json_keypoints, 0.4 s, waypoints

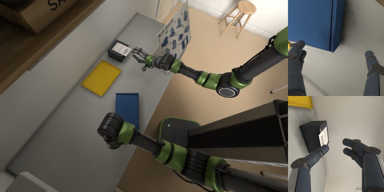R 593 -405 928, 93 -35 -5, 6 4 100, 30, tips 0 -24 146, 12 23 147, -12 23 146. L 581 95 900, 7 -33 -94, -20 92 -34, 126, tips 0 75 145, 12 -74 147, -12 -74 147. Base. Camera 492 170 1617, -2 -39 -92, -98 -17 9
{"right": {"points": [480.4, -362.6, 933.3, 591.0, -405.9, 903.0, 594.1, -404.0, 952.7], "thumb": [0.0, -24.2, 145.5], "index": [11.5, 22.6, 146.8], "middle": [-11.5, 22.9, 146.4]}, "left": {"points": [572.5, 135.3, 1012.6, 566.6, 162.6, 874.9, 595.3, 28.2, 924.5], "thumb": [0.0, 75.4, 145.4], "index": [11.5, -73.8, 146.9], "middle": [-11.5, -74.2, 146.5]}, "base": [0.0, 0.0, 0.000]}

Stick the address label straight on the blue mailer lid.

{"right": {"points": [487.1, -364.2, 929.9, 593.2, -418.3, 901.0, 594.7, -419.0, 950.9], "thumb": [0.0, -24.4, 145.6], "index": [11.5, 22.5, 146.8], "middle": [-11.5, 23.4, 146.5]}, "left": {"points": [572.5, 135.3, 1012.6, 566.5, 162.6, 874.9, 595.3, 28.2, 924.6], "thumb": [0.0, 75.3, 145.5], "index": [11.5, -73.6, 146.8], "middle": [-11.5, -74.1, 146.6]}, "base": [0.1, 0.1, 0.000]}
